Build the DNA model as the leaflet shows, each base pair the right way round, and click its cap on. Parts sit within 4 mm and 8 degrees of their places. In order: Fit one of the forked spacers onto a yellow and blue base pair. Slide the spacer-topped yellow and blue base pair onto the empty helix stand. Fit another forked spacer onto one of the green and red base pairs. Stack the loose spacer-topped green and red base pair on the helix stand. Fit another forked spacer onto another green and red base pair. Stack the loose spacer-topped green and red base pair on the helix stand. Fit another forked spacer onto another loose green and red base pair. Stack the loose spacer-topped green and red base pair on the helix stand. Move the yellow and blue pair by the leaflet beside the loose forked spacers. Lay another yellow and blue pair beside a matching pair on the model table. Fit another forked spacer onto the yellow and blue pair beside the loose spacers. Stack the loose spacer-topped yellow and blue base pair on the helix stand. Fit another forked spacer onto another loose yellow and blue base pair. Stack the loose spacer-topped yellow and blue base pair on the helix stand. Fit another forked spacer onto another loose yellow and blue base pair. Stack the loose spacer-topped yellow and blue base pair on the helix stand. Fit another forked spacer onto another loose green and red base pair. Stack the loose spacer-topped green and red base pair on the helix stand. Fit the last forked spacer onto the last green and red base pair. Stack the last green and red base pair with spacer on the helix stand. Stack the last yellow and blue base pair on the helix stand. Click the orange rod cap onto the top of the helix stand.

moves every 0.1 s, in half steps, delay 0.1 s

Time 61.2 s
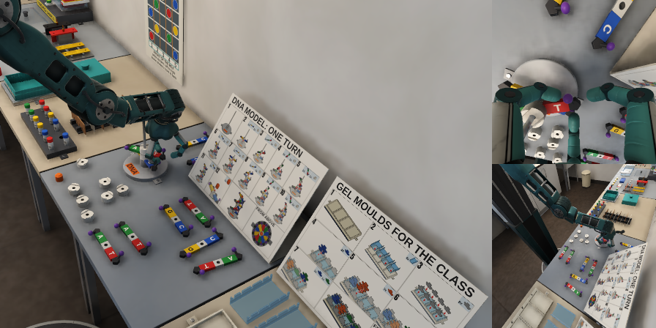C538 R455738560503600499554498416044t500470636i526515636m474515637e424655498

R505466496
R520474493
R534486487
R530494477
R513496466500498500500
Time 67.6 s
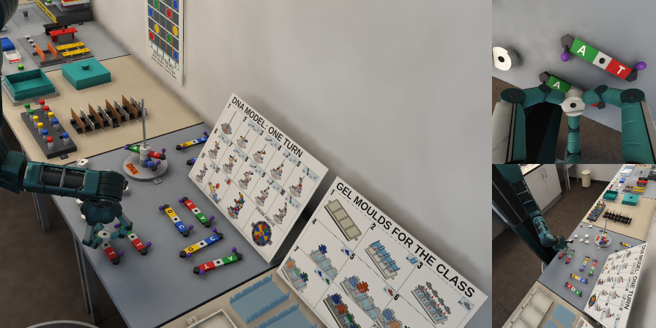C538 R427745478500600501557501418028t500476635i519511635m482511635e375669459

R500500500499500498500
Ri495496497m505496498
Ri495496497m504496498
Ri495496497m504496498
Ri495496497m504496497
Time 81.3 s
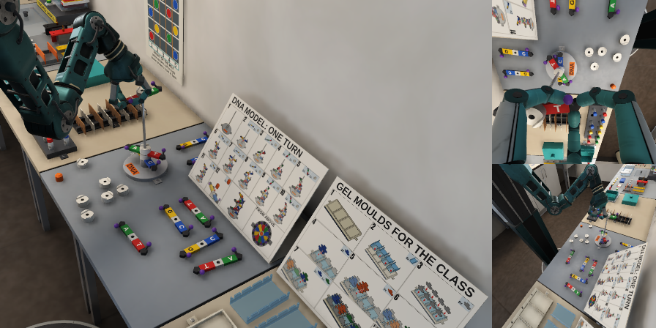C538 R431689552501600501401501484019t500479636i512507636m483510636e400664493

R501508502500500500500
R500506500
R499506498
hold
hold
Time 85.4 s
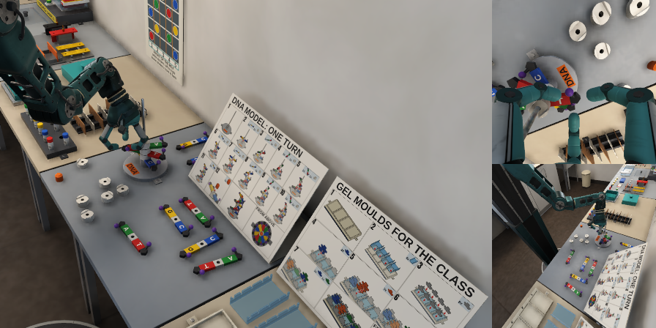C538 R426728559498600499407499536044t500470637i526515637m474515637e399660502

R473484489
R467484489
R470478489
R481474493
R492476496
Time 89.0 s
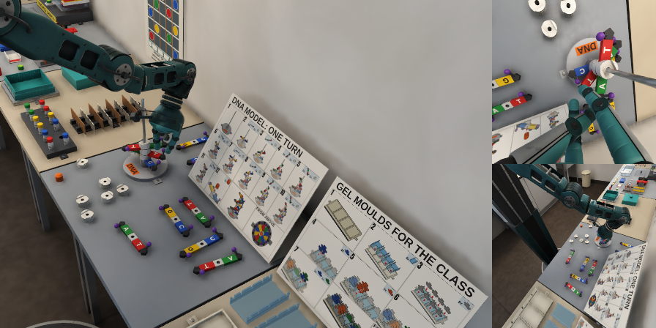C538 R456722552484598513527492596031t500535635i515509661m484509662e433639513

R529476525507566505500
R530476527507564505500
R533476533505564503500
R535476539507564502500
R537474542508564501500
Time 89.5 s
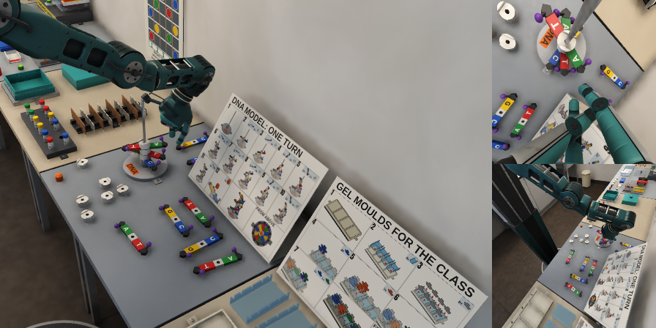C538 R463716559491596526576490564031t500535635i515509661m484509662e440636511

R535472541508564501500
R532470541507566499500
R532466541507566499500
R529462541507564499500
R525458539507564496500
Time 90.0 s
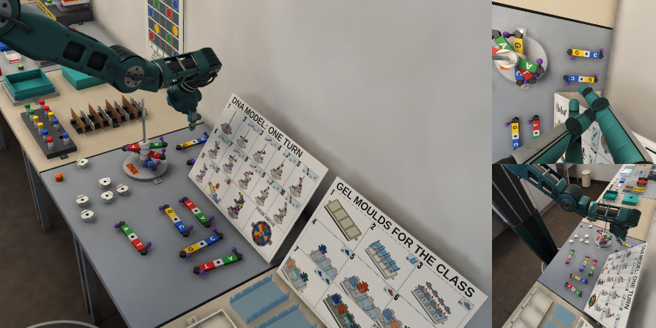C538 R473709570509594532599487511031t500535635i515509661m484509662e440638508

R521454537507564496500
R520454536507564496500
R520456533505558496500
R516462528503550495500
R512472521503536497500
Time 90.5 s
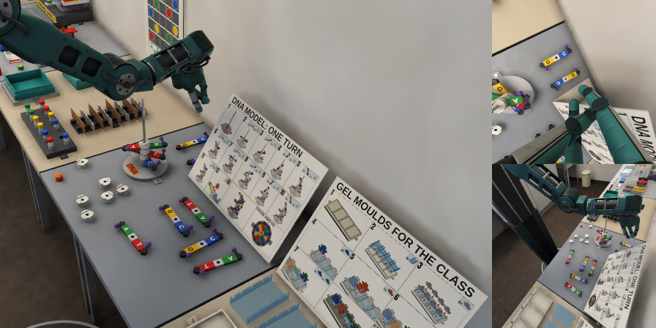C538 R479697580528592526589485457031t500535635i515509661m484509662e435642508

R507484512503524497500
hold
hold
R500500500500500500500
hold
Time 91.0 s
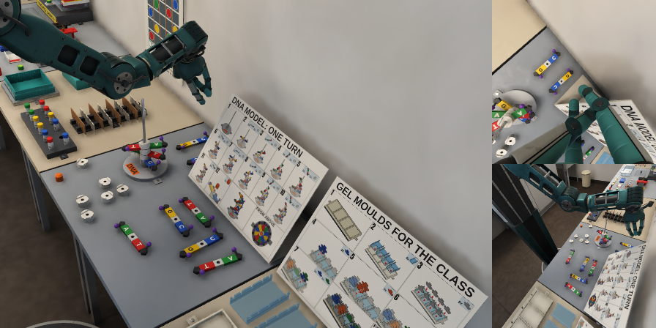C538 R481693583534591522579485440031t500535635i515509661m484509662e433643509

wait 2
R500506500e500506500
R500518500e500518500
R500532500e500532500
R500542500e500542500
R500552500e500546500
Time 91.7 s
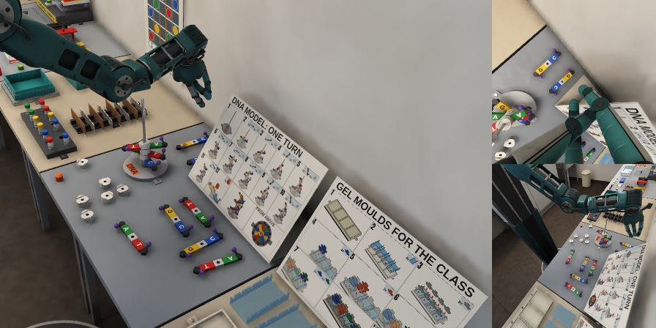C538 R481697583534591522579485440031t500535635i515509661m484509662e433646509

R500556500e500546500
R500550500e500544500
R500544500e500544500
R500542500e500544500
R500542500e500544500
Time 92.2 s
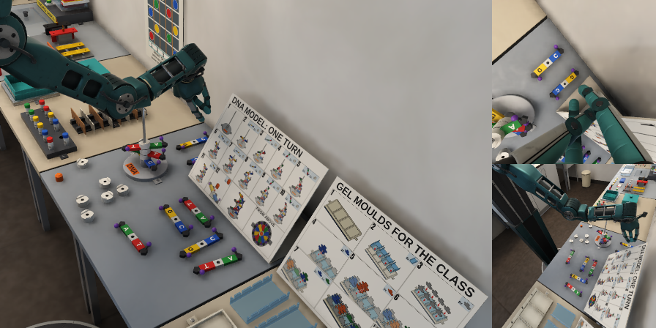C538 R481710583534591522579485440031t500535635i515509661m484509662e433658509

R500542500e500544500
R500542500e500544500
R500544500e500544500
R500546500e500544500
R502544499e500544500
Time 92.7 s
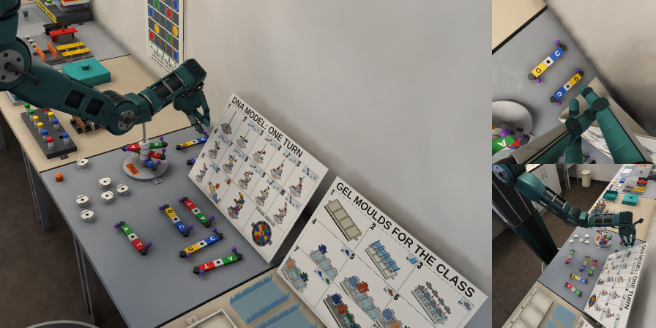C538 R481721583534591522579485440031t500535635i515509661m484509662e433669509

R502542499e500544500
R500540500e500544500
R499534498e500544500
R499522498e500534500
R500510500e500518500
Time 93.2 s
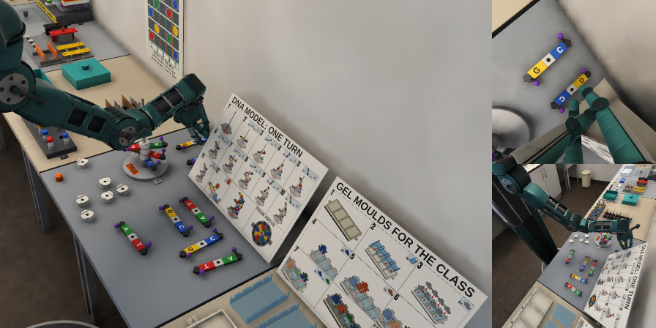C538 R481732583534591522579485440031t500535635i515509661m484509662e433680509

hold
hold
hold
hold
R499502498
hold
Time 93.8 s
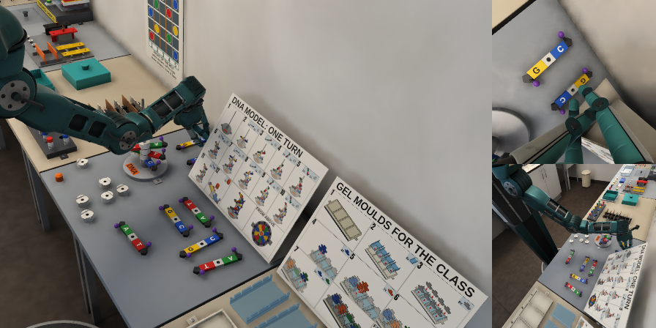C538 R481733583534591522579485440031t500535635i515509661m484509662e433683509

hold
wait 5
R504510502
R508520504
R512528505
R514532507
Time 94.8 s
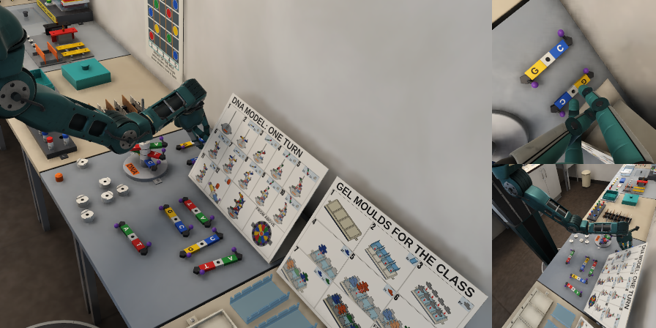C538 R482736583534591522579485440031t500535635i515509661m484509662e433682509

R514532507
R511528507499500498500
R509520505
R505516503
R504514502
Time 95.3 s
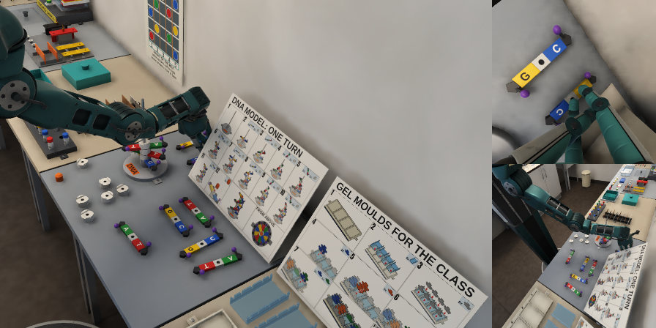C538 R485743585535591521579484440031t500535635i515509661m484509662e436677512

R501514502
R492508506
R482502510
R481496508
R487490506
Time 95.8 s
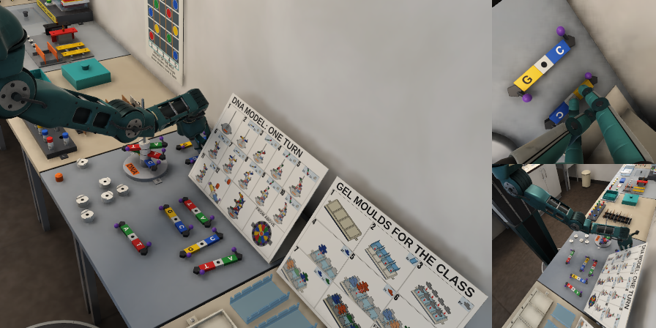C538 R483745586535591521579484440030t500535635i515509661m485509662e436676513

R490478501
R489468493
R487462490
R484462490
R485466492
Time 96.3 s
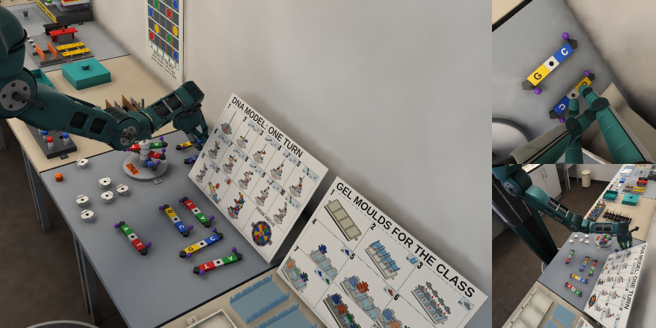C538 R480738585535591521579484440031t500535635i515509661m485509662e433681511

R486474493
R493484495
hold
hold
hold
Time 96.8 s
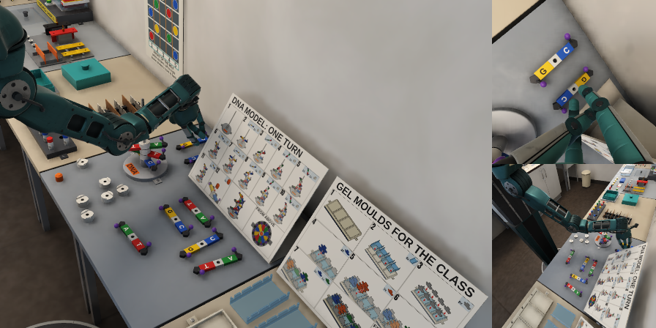C538 R478733584535591521579484440031t500535635i515509661m485509662e431684509

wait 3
R496500493500504503500
R490498479498512504500
R484498459495522509500
R477498438493530514500
R472500417494540518500
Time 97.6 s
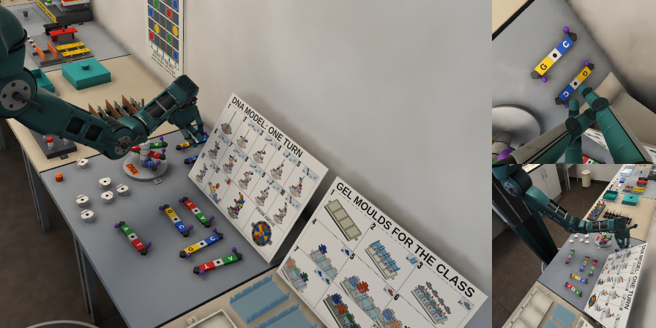C538 R476733580533593517574486434031t500535635i515509661m485509662e429687507

R469502401494550521500
R476504390494554524500
R483506386495556525500
R489510384498556525500
R494512390501554526500
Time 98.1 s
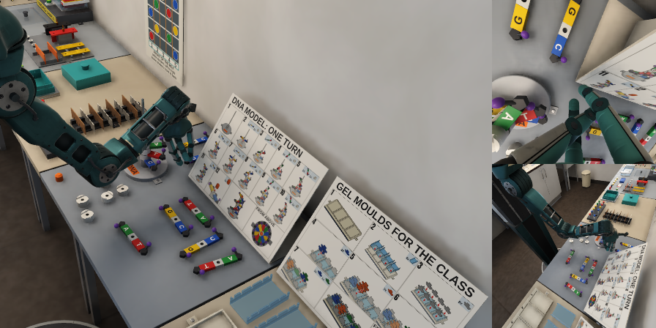C538 R469733554519598501542493410031t500535635i515509661m484509662e423698492

R497512403502546522500
R500508419503538516500
R501506445502526512500
R500504466501516507500
hold
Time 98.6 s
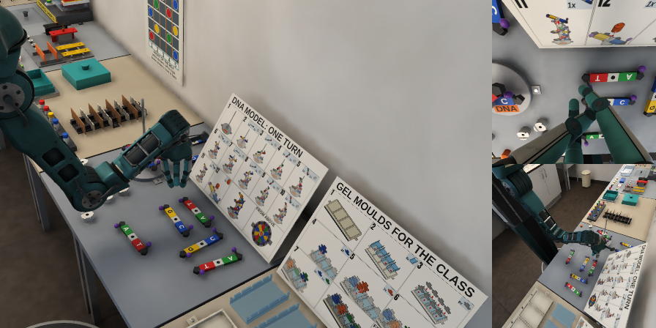C538 R468736531501600500506500400031t500535635i515509661m484509662e419704479

R499502496
hold
hold
Rt500499500i501500500
Rt500484512i509505502m491505502
Rt500453525i528516501m472516501
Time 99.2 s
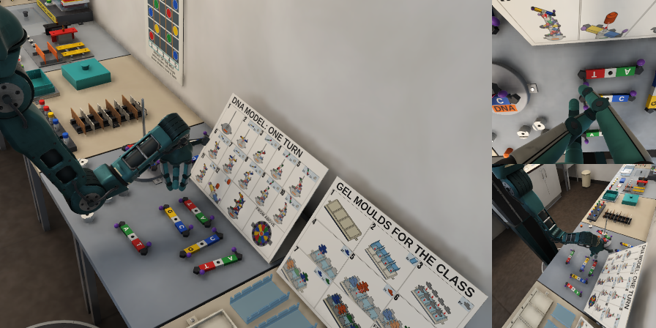C538 R468736529500600500503500400031t500535635i515509661m484509662e418705478

Rt500423525i539523498m459524497
Rt500405506i545526491m454527490
Ri533519491
Rt500464492i521512492m480512492
Rt500483494i510506495
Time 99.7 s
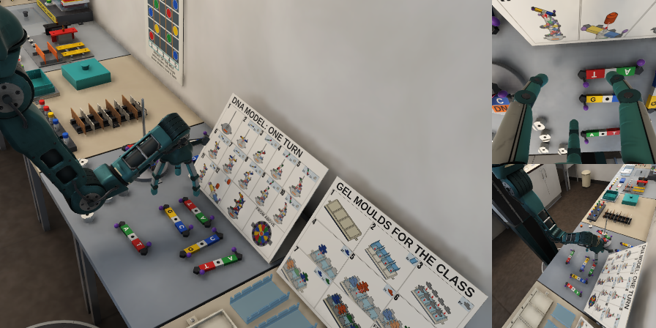C538 R468736529500600500503500400126t500432658i563536657m436537657e418705478

hold
Rt500500498i500500499m501500499
Rt500510499i494496499m507496499
Rt500514500i490494500m509495500
Rt500510500i490494500m509495500
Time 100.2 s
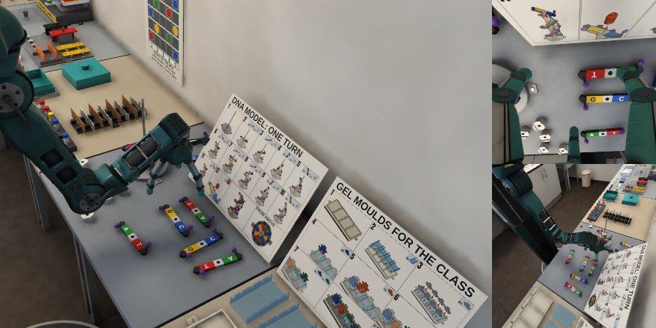C538 R468736529500600500503500400143t500421653i570540653m431540653e418705478

Rt500506500i490494500m510494500
Rt500504500i490494500m510494500
Rt500504500i490494500m509495500
Rt500505500i490494500m510494500
Rt500507500i490494500m510494500
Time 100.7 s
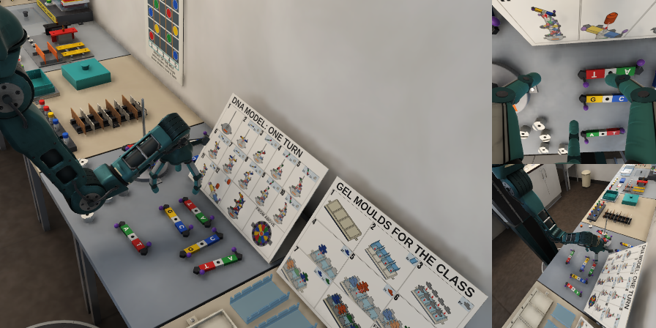C538 R468736529500600500503500400110t500434653i554531653m446531653e418705478

Rt500508500i490494500m510494500
Rt500508499i490494498m510494499
Rt500508500i490494494m510494495
Rt500508500i490494489m510494490
Rt500509500i489494486m511494485
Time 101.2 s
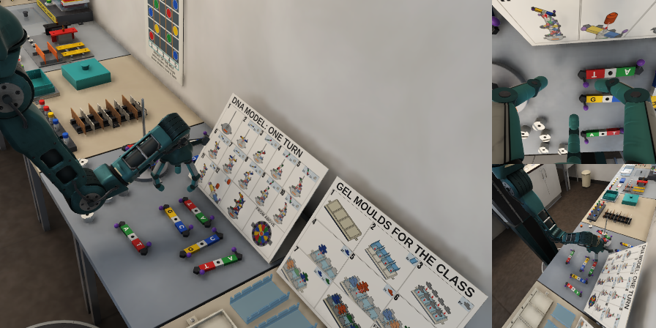C538 R468736529500600500503500400079t500446652i538522650m461522651e418705478

Rt500512494i496498493m504498493
Rt500512491i497498495m503498494
Rt500511487m502499497
Rt500510493i498499498m503498498
Rt500508499i492495495m508495495
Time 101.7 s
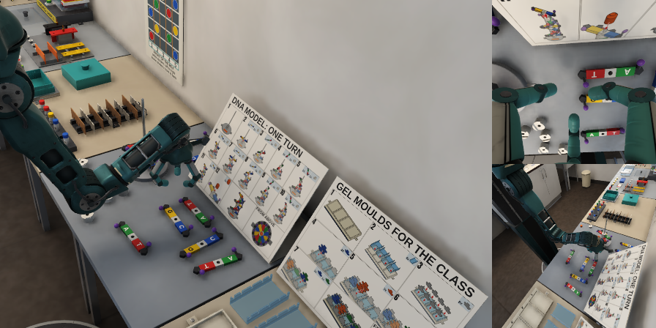C538 R468736529500600500503500400051t500463643i528516637m472516637e418705478

Rt500499500i500500499m500500499
Rt500500496i501500500m499500500
Rt500502497i497498499m504498499
Rt500498499i502501501m498501501
Rt500500498
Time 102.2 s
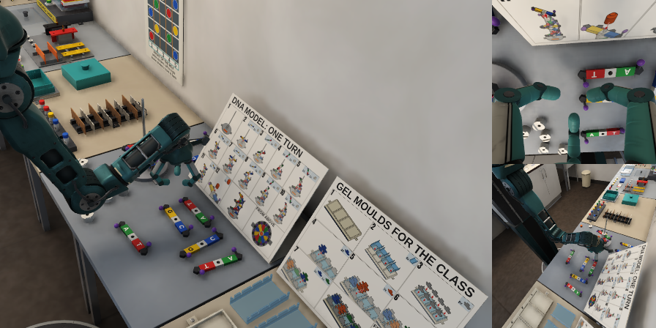C538 R468736529500600500503500400042t500469638i525514635m475514635e418705478

hold
hold
hold
R500496500
R500486500e500484500
R501472502e500468500
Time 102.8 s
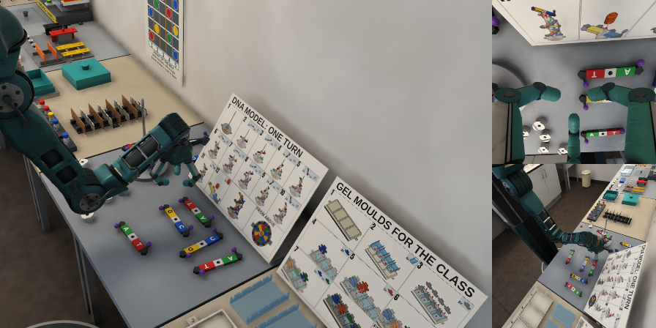C538 R468736529500600500503500400046t500469636i527516636m473516636e418705478

R500458500e500456500
R500448500e504454502
R500444500e504454502
R500450500e503456500
R500456500e500458500
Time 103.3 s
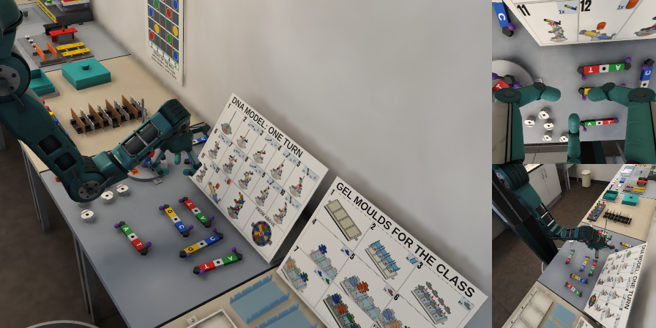C538 R468725529500600500503500400046t500469636i527516636m473516636e419695478

R500460500e500458500
R500458500e500458500
R500460500e500458500
R500458500e500458500
R500460500e500458500
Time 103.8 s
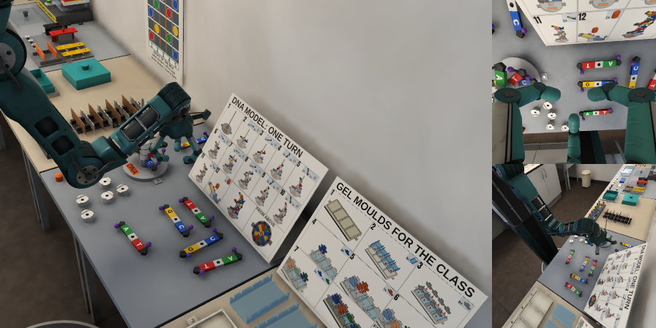C538 R468713529500600500503500400046t500469636i527516636m473516636e419684478

R500464500e499458498
R500476500e496464495
hold
hold
hold
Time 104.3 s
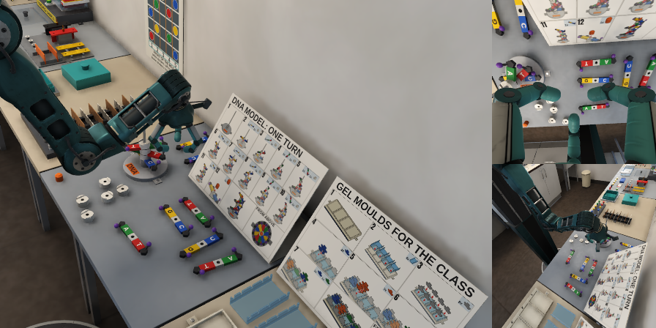C538 R468706529500600500504500400046t500469636i527516636m473516636e418675478

hold
hold
R493502501501494502500
R480508501501486502500
R463518502500474500500
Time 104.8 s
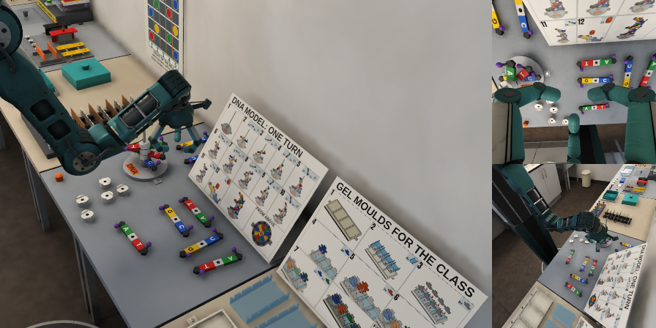C538 R468706529500600500505500400046t500469636i527516636m473516636e418675478

R445526507500462500500
R430534509500448500500
R415540511500438500500
R408542512500434500500
R408542515500432500500
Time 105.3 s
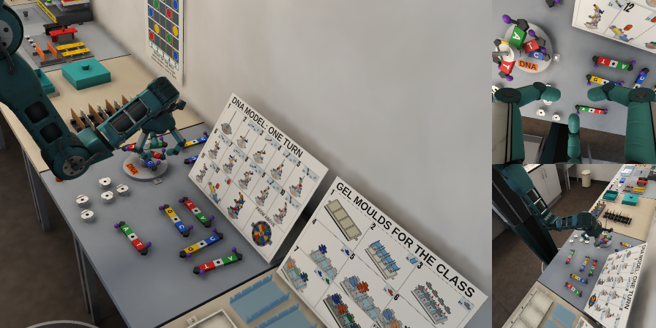C538 R453714531500600500541500409046t500469636i527516636m473516636e411677476

R408540517501432502500
R405538520500434503500
R406536524500434503500
R405538530498432501500
R408540540500434500500
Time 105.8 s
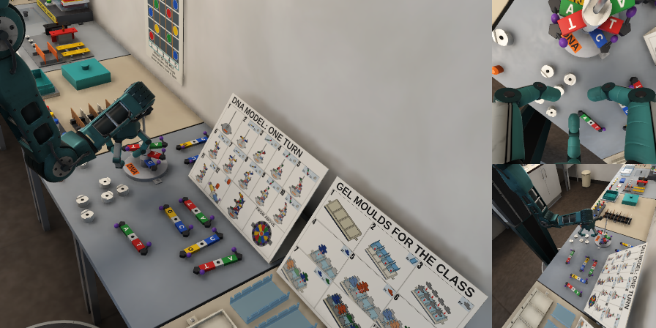C538 R428724535500600500586500449046t500469636i527516636m473516636e404679475

R410540549501434502500
R414542559501434502500
R416542568501434502500
R421542571501438502500
R430538566501444502500
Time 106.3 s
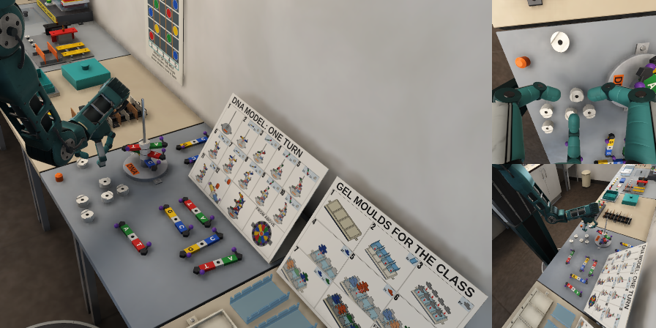C538 R405735548500600500600500507046t500469636i527516636m473516636e401676487

R444532555501454502500
R459524542500466500500
R475520523500480500500
R488518510501490502500
R497514503
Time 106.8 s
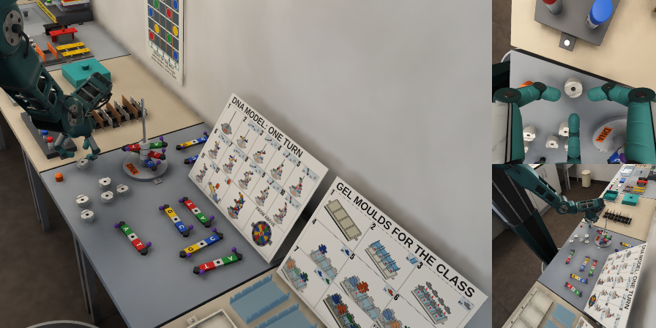C538 R392743561500600500590500543046t500469636i527516636m473516636e398668506

hold
hold
hold
hold
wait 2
R502510499499498498500
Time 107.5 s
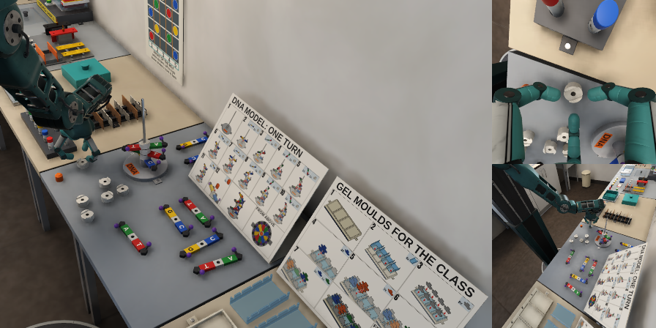C538 R391745562500600501590500544046t500469636i527516636m473516636e399667507

R500522497
R499528498
R499530498t500501500i498499500m502499500
R500526500t500503500i496498500m504498500
R500518500
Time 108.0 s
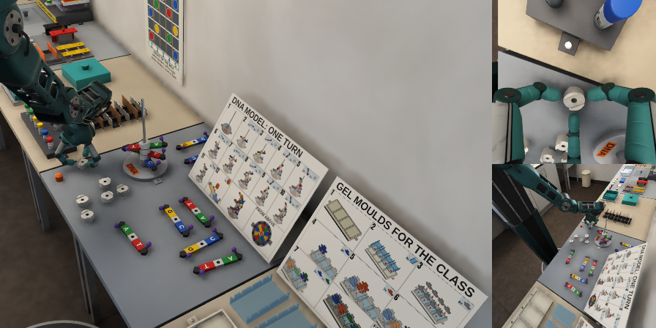C538 R391751561500600500590500545044t500470636i526515636m474515636e399665510

Rt500505500i496498500m504498500
Ri496498500m504498500
R500500500t500504500i496498500m504498500
Rt500503500i496498500m504498500
Rt500503500i496498500m504498500
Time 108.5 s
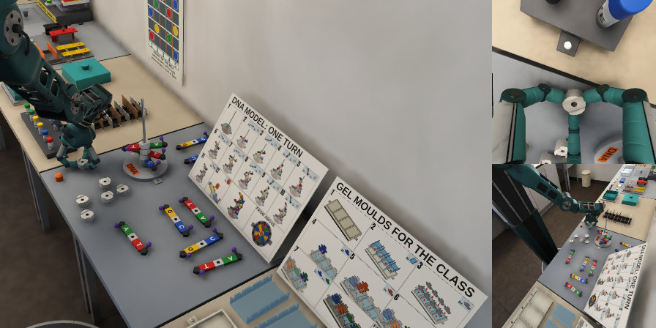C538 R391752561500600500590500545031t500476636i520512636m479512636e399664511

Rt500499499i499499499m501499499
Rt500501498i497498497m504498497
Rt500503498i494497496m506496496
R500498500t500504498
R500488500
R502474499
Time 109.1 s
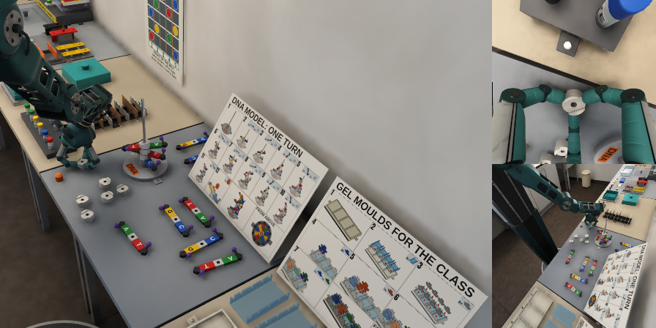C538 R391752561500600500590500545029t500476635i519511635m481511636e399664511

R502464496498502501500
R505460491498506501500
R515472477500514500500
R526486460500524500500
R537498438500538500500
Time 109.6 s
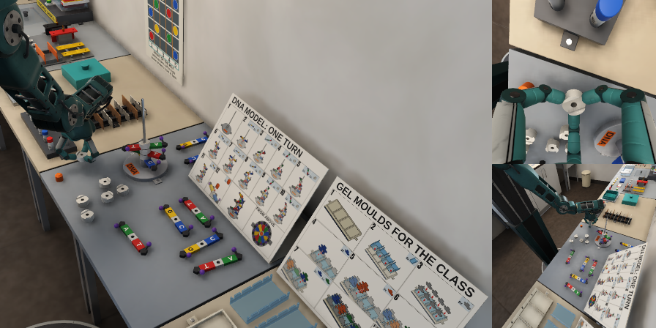C538 R393744559500600500591500540029t500477635i519511635m481511636e399669504

R547500422500548500500
R555502407500558500500
R560502400500562500500
R562502399499564498500
R562502399499564498500
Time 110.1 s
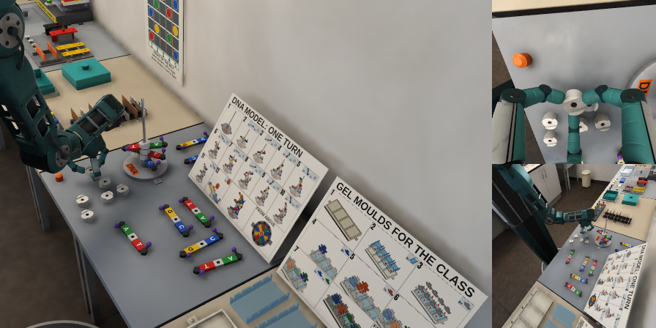C538 R405744539499600500600501497029t500477635i519511635m481511636e399679478

R562502399499564498500
R562502399500562497500
R563502401500562497500
R563504401499564498500
R561504402499562498500
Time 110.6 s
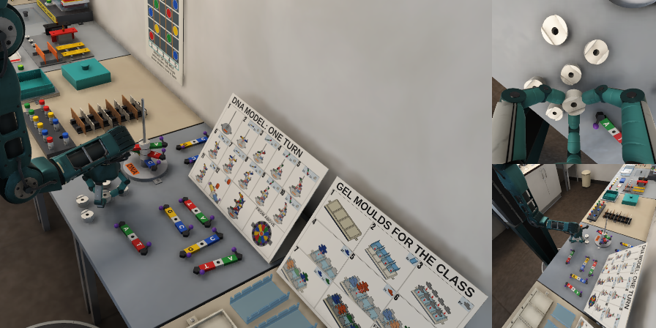C538 R421744513499600501583501444029t500477635i519511635m481511636e389681457

R559502406497560497500
R553502417497552497500
R544502432499542498500
R531502453497528500500
R520502471497518500500
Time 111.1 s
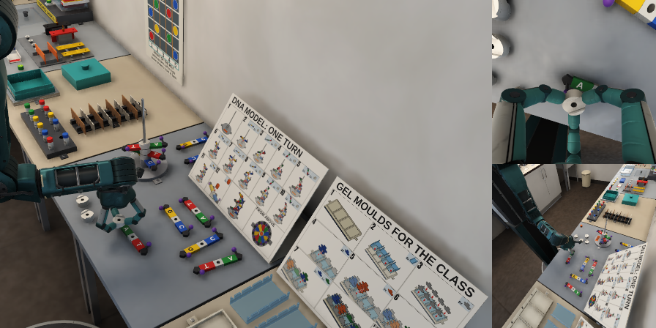C538 R435745490499600501546501411029t500477635i519511635m481511636e380680457

R510502487
R505502496499502498500
hold
hold
hold
